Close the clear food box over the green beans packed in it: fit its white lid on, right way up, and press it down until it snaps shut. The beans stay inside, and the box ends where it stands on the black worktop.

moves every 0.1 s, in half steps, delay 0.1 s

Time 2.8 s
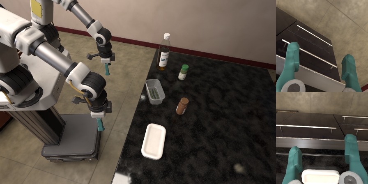C549 R470631327500600500496500600072e405540349 L465639415500600500496500600072e405541437

hold
hold
Le505502509
Le508502521
Le512502529
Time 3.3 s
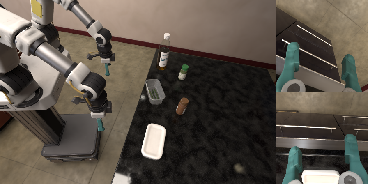C549 R470631327500600500496500600072e405540349 L465640415500600500496500600072e405541438

Le513504532
Le514504532
Le515506535
Le517508538
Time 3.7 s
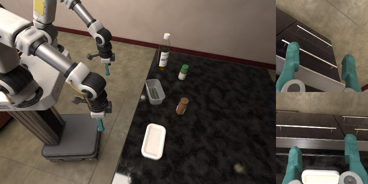C549 R470631327500600500496500600072e405540349 L465639415500600500496500600072e407542444

Le517510538
Le519512541
Le522516546
R502500501498498499460 L502498496501504498460e521518537
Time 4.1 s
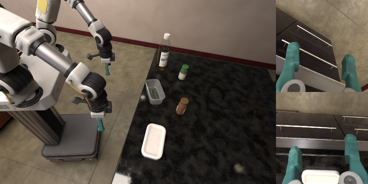C549 R470631327500600500496500600072e405540349 L465640415500600500496500600072e411543452

R509500499495494496460 L509498489502510494460e518514514
R517502496490490493460 L520496478507518490460e519510497
R525504493487486490500 L529494469511526485500e522512485
R529506493485482489460 L535492465512532481500e522512479
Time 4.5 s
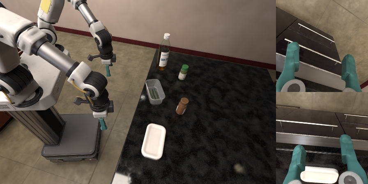C549 R473631327503600495491505599046e406540349 L468639412505600504505496600068e415546456

R530506491483480488467 L536492461512532481460
R530506491481480488500 L536492461513532480467
R531504494484482487500 L536492461513534480500
R531504494484482487500 L536492461511534481500
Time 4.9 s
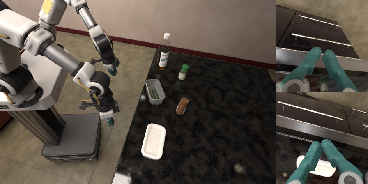C549 R480633325512598485478518596000e408541350 L476638404520598510527485595000e419549451

R532504492484482487500 L536492461511534481500
R532506492483482488500 L536492461513532480500
R529504493483482488500 L536492461513532480500
R531504494481480488500 L537494459512532481500
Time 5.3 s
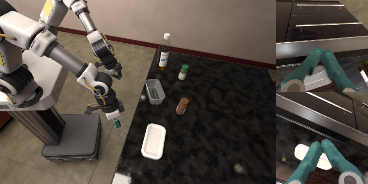C549 R487634323523594476468531590000e411542350 L484636396535593512545472585000e422551445

R531504494482482486500 L537494459512534481500
R531504494484482487500 L537494459513534480500
R531504494483482488500 L536494461511534479500
R532504492483482488500 L537494459511534481500e517520481
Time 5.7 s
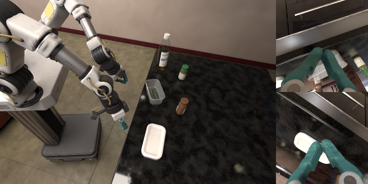C549 R494636321535589469460544580000e413543352 L492636387550586510559458569000e425554439

R532504492483482488500 L537494459512532481500
R531504494483482488500 L537496459512532481500
R531502494482482486500 L537496459513534480500
R531502494482480486500 L537496459513534480500
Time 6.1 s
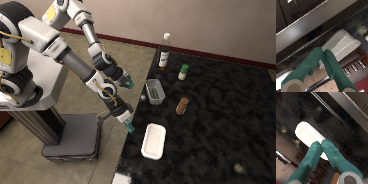C549 R501637319546581464454556569000e418545354 L500635378562578505567444549000e428559435

R533504494483480488500 L535498459511534481500
R533504494483482488500 L537500459511534481500
R531506494483482488500 L538500457513534480500
R533502494483482488500 L538502457513534480500
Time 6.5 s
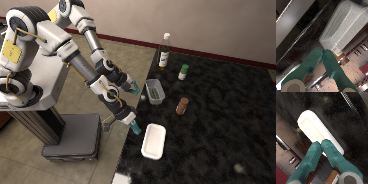C549 R508639318557573462450567555000e423549362 L508635369572569495568432528000e431563430

R534500493482482486500 L538504457512534481500
R535500493482482486500 L536506457512534481500
R535500495482482486500e534578567 L536508457511534481500
R535502493482482486500 L537510455511534481500
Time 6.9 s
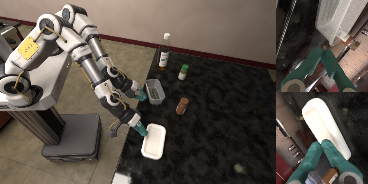C549 R515640316568563463450577540000e431561378 L517637359578560483562422505000e433569425

R535502493482482486500 L539516454513534480500e519556480
R533504494483482488500 L536520457512532481500e523564486
R528504495487486490500 L529524462509526484500e519564491
R519502497491490492500 L522520475506518487500e514554493
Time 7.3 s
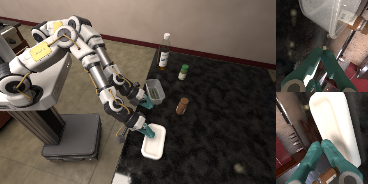C549 R523641315577553466452585524000e437575386 L524641350580553470551415485000e437580421

L509510489
hold
hold
R497498501
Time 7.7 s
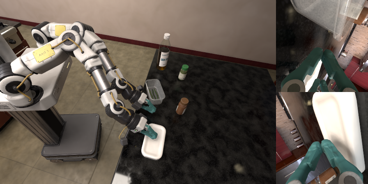C549 R525642314580550466454587520000e439580387 L527643347580550467546413481000e439586420

hold
hold
R497496501
R497494503 L497496503
hold
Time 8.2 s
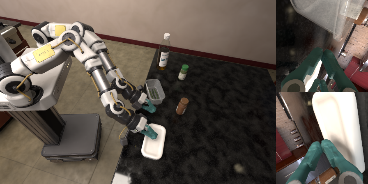C549 R525642314580550466454587520000e439580387 L527643347580550467546413481000e439587420

L498496504
hold
hold
hold
Le505508504
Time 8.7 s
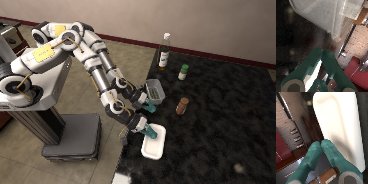C549 R525641314580550466454587520000e439580387 L527643347580550467546413481000e439586421

Le507512514
R496498500 Le511518515
R490504478
R479510452 L497496503
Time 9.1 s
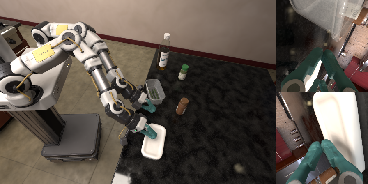C549 R524641314580550467454587520000e439580387 L527643347580550467546413481000e440588423

R480518455 L497496501500502500500
R489522480 L497496501
R491514511
R482504532
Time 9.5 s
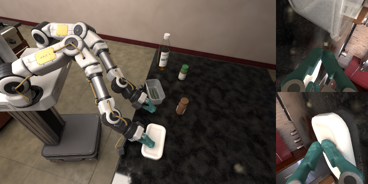C549 R522646307580550466454587520000e442583383 L527642347580550466546413480000e440588423

R472500545 L497496501
R471500546
R481490533 L497496501e502506505
R491478516 Le504508506
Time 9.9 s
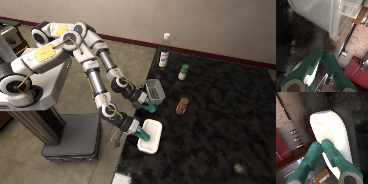C549 R517645315580550466454587520000e438583390 L527642347580550466546413480000e440588423

R490476478
R482484440e519500465 L497496501
R479492417
R477494416
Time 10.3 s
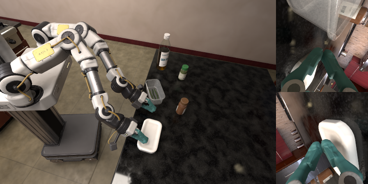C549 R515642308580550466454587520000e438580388 L527642347580550466546413480000e441589424

R483494443
R491496476
hold
hold
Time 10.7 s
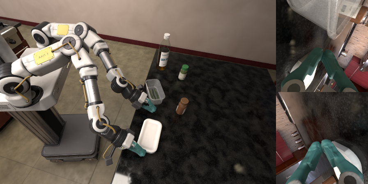C549 R512642298580550467454587520000e442581380 L527642347580550466546413480000e441589424

hold
R503518499498504499500 L502518481500502500500
R507536499498506499500 L507534464500506500500
R507534505 L503534467
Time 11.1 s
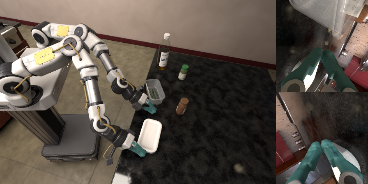C549 R513644297579550465455587520000e443582380 L527644344579550465546413480000e441591422

R504516515500502500500 L497520481
R502504520 L492506488
R503496523 L491496490
R504484521500498500500 L491484496
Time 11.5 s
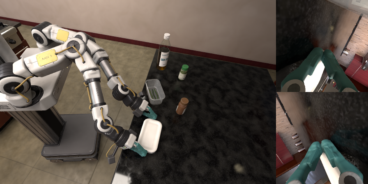C549 R514648299579550463455587521000e443586381 L528648340579550464546413479000e439597417

R508466527501494498500 L489468504498498499500
R514442549500488496500 L488442528496494498500
R519422571498484495500 L487426551495488496500
R526422592498478495500e462454538 L486426572493484495500e504426563
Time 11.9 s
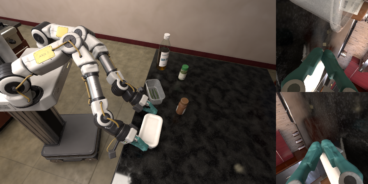C549 R515640304580548465455588518000e441581384 L528640346581549468545413482000e440591420

R529432604499474493500 L488438584493482495500e500436565
R534450613497472492500 L489456591493480495500
R535466617497472492500 L489470596493478495500
R533478621497472492500 L489484597494478493500
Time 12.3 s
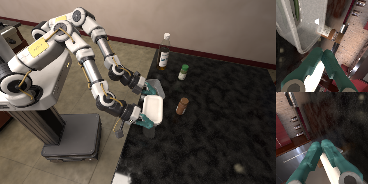C549 R521628323587544477456590508000e433574391 L527630366587544479543410491000e440577434

R533486625497470492500 L491492598494476493500e478454525
R533496627497470492500 L491504598492476492500e472452505
R530504622497472492500 L491508592492478492500e474460495
R524508606499476493500 L492512575493482495500e481472489
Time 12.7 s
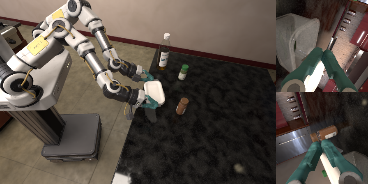C549 R528626345592539491460592498000e428574399 L526629388592539494539408502000e435567440

R517508588498480495500 L495510557495486496500e485482485
R509506556500486496500 L495506526496492498500e492492488
R502502531 L495500502
hold
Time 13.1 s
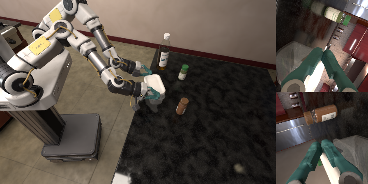C549 R531628357593536499464593492000e426578403 L525632400593537502536407508000e432562439

hold
R498498514502496501500
hold
hold
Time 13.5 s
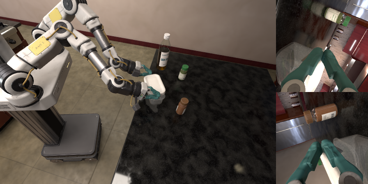C549 R531628358593536499464593492000e426579403 L525632400593537502536407508000e432562439

R497512512504496502500 L498508484500502500500
R500522511504494502500 L498516484e508514482
R505520513 L504514486500502500500e504510480
R510508513 L508504486e503508482
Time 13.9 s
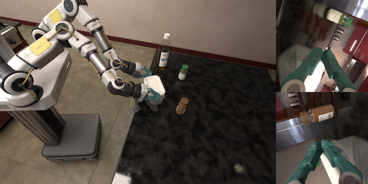C549 R532631357593537500463593493000e427580403 L526634400593537503537407507000e433563438

R508500508 L506498481
R504500502504498502500 L502494475499502502500
R502508501511496505500 L498492473507502505500
R501516503516496509500 L498490475513502510500
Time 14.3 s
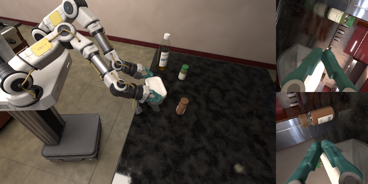C549 R533631356593537501463593494000e429581401 L527635399592538504538408506000e433564435

R501512507513496510500 L501492478509502508500
R502506512507496509500 L503496484503504508500
R504504517502496512500 L501502487497504512500
R506506518500496515500 L503504488496502515500
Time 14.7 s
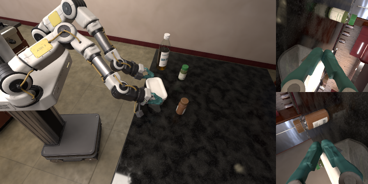C549 R534634355590543504457590499000e431578397 L528634397590543506544410500000e432564433

R502508516501498513500 L501506487494502513500
R499506517501498509500 L497506488497504507500
R497504516 L495504487
L495500487
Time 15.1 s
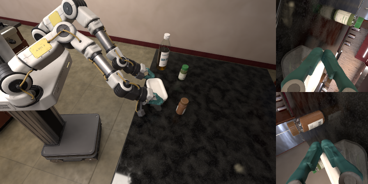C549 R535636355586550503450586498000e432576395 L529636398586550506550413501000e433564434

L497498488497502501500
hold
hold
hold
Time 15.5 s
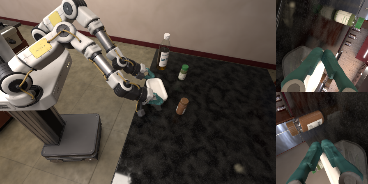C549 R535636355586550503450586498000e432576395 L529636398586551506551414502000e433564434

R499496502 L494496499
R501492492503494499500 L492492509
R499472491501486498500 L495474511
R499456497500478500500 L498456506
R497464516500474500500e505488483 L501464492
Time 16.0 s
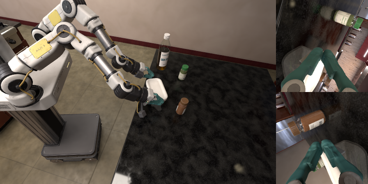C549 R535634354586550507450587496000e433575393 L528634399586551505551414502000e431562435

R496486529500472500500e507502490 L506486481
R497498538500470500500e510508491 L511502474
R499500539500470500500 L511502474
R498500540500470500500 L509500473
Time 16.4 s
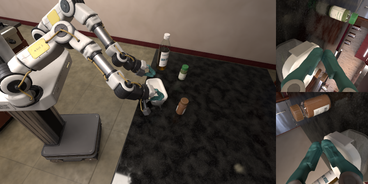C549 R535630359583550524452586487000e434574390 L530630396586551505551414502000e431562434

R496502535500472500500 L508500477
R497512523500482500500 L504512485
R498524510 L502524496
R497526503 L499528502
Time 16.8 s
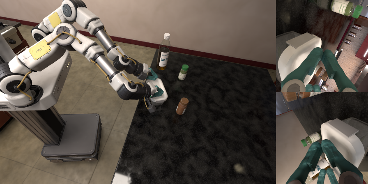C549 R535631366577550538455586478000e436575389 L532631391586551505551414502000e433566431

R497522501 L497524501
R498522499 L497524503
R498526499 L497528503
hold
